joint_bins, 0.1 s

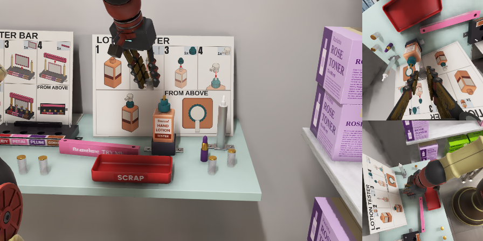R joints -1 13 26 88 -20 24 32, 748 -30 206, 49 -13 -86, 26 97 0, 24. Torso joints 267. Camera -195 -224 487, 92 10 -38, 12 -99 2

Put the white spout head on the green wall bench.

123 131 131 126 122 124 136 0 128
